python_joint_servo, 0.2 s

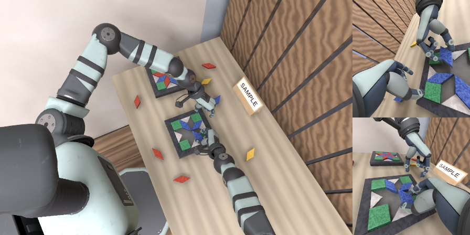R joints 101 30 50 106 5 2 -37, 458 25 55, -31 50 -81, 85 52 0, 13, tips 13 21 104, 13 56 105, 6 38 53, -8 36 47. L joints 108 36 54 96 24 -11 -75, 532 93 73, -8 -8 -99, -60 80 -1, 30, tips 12 -10 104, 13 -69 105, 6 -37 61, -8 -35 53. Torso joints 761. Base. Camera 234 -135 906, 21 31 -93, 83 -56 0
right.servo_j([1.764, 0.520, 0.876, 1.854, 0.082, 0.041, -0.645])
right.gripper.move(0.013)
right.move_thumb(0.013, 0.021, 0.104)
right.move_index(0.013, 0.056, 0.105)
right.move_middle(0.006, 0.038, 0.053)
right.move_ring(-0.008, 0.036, 0.047)
left.servo_j([1.877, 0.625, 0.945, 1.671, 0.425, -0.196, -1.312])
left.gripper.move(0.030)
left.move_thumb(0.012, -0.010, 0.104)
left.move_index(0.013, -0.069, 0.105)
left.move_middle(0.006, -0.037, 0.061)
left.move_ring(-0.008, -0.035, 0.053)
torso.move(0.761)
base.move(0.000, 0.000, 0.000)

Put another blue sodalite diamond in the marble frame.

right.servo_j([1.741, 0.495, 0.882, 1.825, 0.065, 0.032, -0.653])
right.gripper.move(0.000)
right.move_thumb(0.014, 0.032, 0.102)
right.move_index(0.015, 0.046, 0.102)
left.servo_j([1.791, 0.551, 0.975, 1.341, 0.423, -0.459, -1.315])
left.gripper.move(0.031)
left.move_thumb(0.013, -0.009, 0.104)
left.move_ring(-0.008, -0.034, 0.055)
